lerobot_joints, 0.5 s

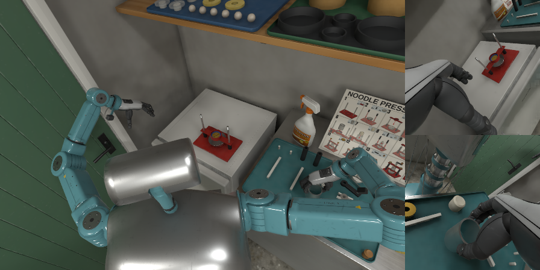R joints 59 118 -82 106 140 -69 -109, 208 -498 82, 0 0 -100, 19 98 0, 47, tips 15 15 124, 24 77 125, 7 77 125. L joints 94 42 -60 81 97 -84 -20, 552 197 271, 0 0 -100, -50 86 0, 96, tips 15 12 123, 21 -106 124, 4 -106 125. Torso joints 341. Base. Camera -199 -162 986, 65 8 -76, -5 -99 -15
{"right_j1.pos": 59.4, "right_j2.pos": 117.6, "right_j3.pos": -81.5, "right_j4.pos": 106.1, "right_j5.pos": 139.9, "right_j6.pos": -69.2, "right_j7.pos": -108.6, "right_grip.pos": 49, "right_thumb_x.pos": 15.1, "right_thumb_y.pos": 15.3, "right_thumb_z.pos": 124.1, "right_index_x.pos": 24.3, "right_index_y.pos": 77.0, "right_index_z.pos": 125.4, "right_middle_x.pos": 6.7, "right_middle_y.pos": 77.1, "right_middle_z.pos": 125.2, "left_j1.pos": 93.7, "left_j2.pos": 41.5, "left_j3.pos": -59.5, "left_j4.pos": 80.6, "left_j5.pos": 96.9, "left_j6.pos": -83.7, "left_j7.pos": -20.0, "left_grip.pos": 100, "left_thumb_x.pos": 15.2, "left_thumb_y.pos": 12.0, "left_thumb_z.pos": 123.1, "left_index_x.pos": 21.2, "left_index_y.pos": -105.7, "left_index_z.pos": 124.2, "left_middle_x.pos": 4.1, "left_middle_y.pos": -106.2, "left_middle_z.pos": 125.3, "t1.pos": 341.1, "forward.pos": 0.0, "left.pos": 0.0, "turn_left.pos": 0.0}

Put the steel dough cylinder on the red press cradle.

{"right_j1.pos": 56.3, "right_j2.pos": 112.6, "right_j3.pos": -65.5, "right_j4.pos": 116.1, "right_j5.pos": 135.8, "right_j6.pos": -59.7, "right_j7.pos": -78.0, "right_grip.pos": 33, "right_thumb_x.pos": 16.2, "right_thumb_y.pos": 33.2, "right_thumb_z.pos": 121.2, "right_index_x.pos": 23.0, "right_index_y.pos": 67.3, "right_index_z.pos": 124.1, "right_middle_x.pos": 6.6, "right_middle_y.pos": 67.3, "right_middle_z.pos": 122.9, "left_j1.pos": 93.7, "left_j2.pos": 41.6, "left_j3.pos": -59.5, "left_j4.pos": 80.7, "left_j5.pos": 96.9, "left_j6.pos": -83.7, "left_j7.pos": -20.0, "left_grip.pos": 100, "left_thumb_x.pos": 15.2, "left_thumb_y.pos": 12.0, "left_thumb_z.pos": 123.1, "left_index_x.pos": 21.2, "left_index_y.pos": -105.7, "left_index_z.pos": 124.2, "left_middle_x.pos": 4.1, "left_middle_y.pos": -106.2, "left_middle_z.pos": 125.3, "t1.pos": 341.1, "forward.pos": -0.2, "left.pos": 0.0, "turn_left.pos": 0.0}
